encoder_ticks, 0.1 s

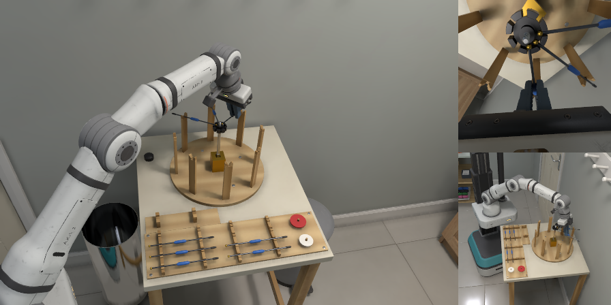R joints -23 45 46 -1 71 -5, 751 288 172, 30 11 -95, -46 89 -4, 7. Torso joints 285. Camera 235 -482 880, 40 61 -69, 87 -50 6
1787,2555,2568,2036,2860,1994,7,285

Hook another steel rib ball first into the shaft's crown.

1786,2579,2529,2032,2903,1994,0,285
